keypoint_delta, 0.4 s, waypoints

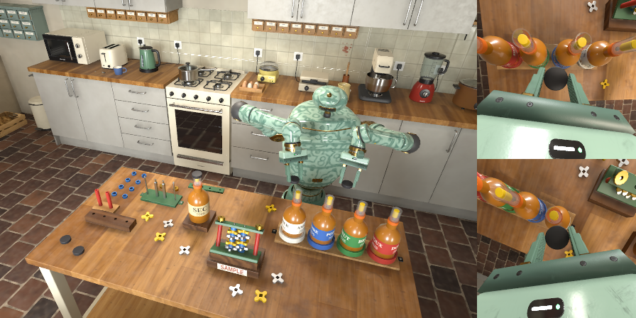R 254 804 1100, 11 92 -37, -95 -2 -32, 44. L 475 808 1078, -21 91 -37, -89 -1 46, 44. Base. Camera 1106, 1 54 84, 100 -2 0

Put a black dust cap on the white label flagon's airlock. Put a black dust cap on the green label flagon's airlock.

R500501500489499498508499504 L547501453522499478512499506 B500500500
